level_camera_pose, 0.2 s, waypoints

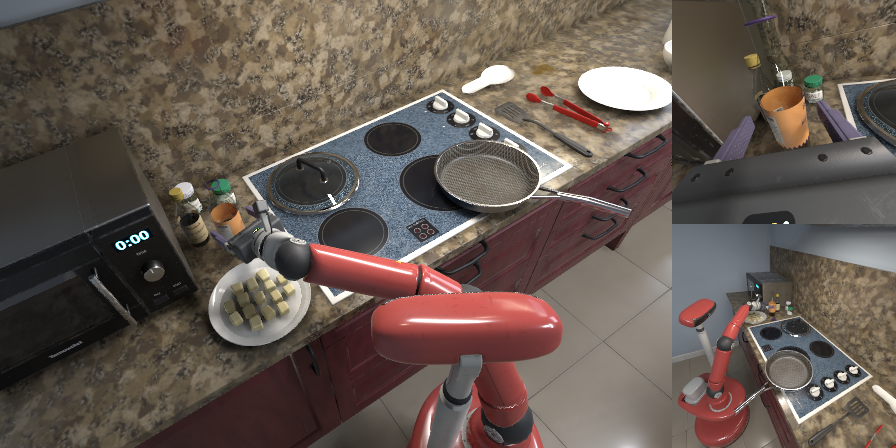R -295 665 636, -71 21 67, 69 0 72, 88. Camera 1686, -7 73 68, 100 9 0
R426666409429521567569500572088

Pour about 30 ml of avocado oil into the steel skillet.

R421668415430521568570500572088
